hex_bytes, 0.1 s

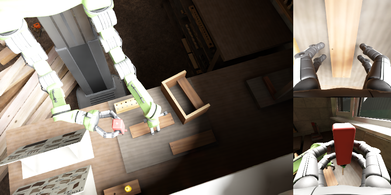R -149 988 270, 96 17 -20, -21 -1 -98, 35, tips 19 -23 145, 18 28 147, -18 28 146, -18 -23 144. L 5 1343 379, 0 100 1, 33 1 -94, 89, tips 18 53 147, 18 -53 146, -18 -53 147, -18 53 147. Base. Camera 2208, -2 92 38, 100 2 0

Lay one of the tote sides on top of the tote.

800800800800800800D6D8008008008008008008008008008008008008007F984E80080080049B800800800800800800800800800800800800800800800
